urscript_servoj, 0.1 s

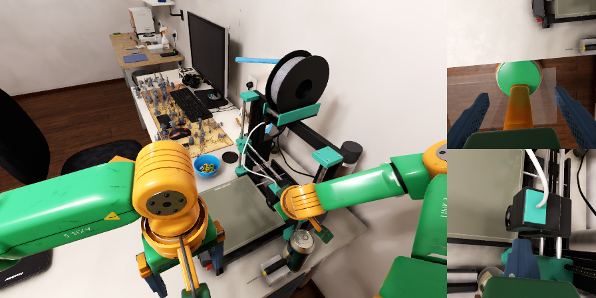R joints -52 111 16 126 37 -58 71, 375 -349 220, 44 -32 -84, 0 -93 36, 0. L joints 100 -3 -78 98 -79 100 -77, 275 -50 357, 0 0 -100, 0 -100 0, 80. Torso joints 888. Camera 143 -41 727, 67 -34 -65, -45 -89 0
servoj([-0.9020, 1.9331, 0.2780, 2.1953, 0.6511, -1.0199, 1.2456]) # right
rq_move(255) # right
servoj([1.7467, -0.0495, -1.3644, 1.7101, -1.3763, 1.7428, -1.3482]) # left
rq_move(0) # left
set_torso([0.888])

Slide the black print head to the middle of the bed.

servoj([-0.9440, 1.9881, 0.3154, 2.1363, 0.6869, -0.9806, 1.2508]) # right
